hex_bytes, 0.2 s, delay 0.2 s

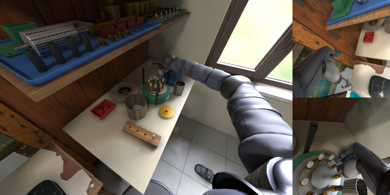R 99 450 647, -2 100 9, 1 -9 100, 5, tips 14 36 124, 24 57 126, 6 53 125, -10 43 55, -22 42 51. L -446 160 69, 0 100 0, 23 0 -97, 96, tips 15 12 123, 21 -106 124, 4 -106 125, -13 -107 122, -28 -104 102. Base. Head -13 46. Camera 592, 0 72 70, 100 0 0

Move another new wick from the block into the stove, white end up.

80380D7708028007F2C537FF7C980680083D7FF8008667FF8017F18368037F382E800800800800800800000800800800800800800800800800800800800800800800800800800800800
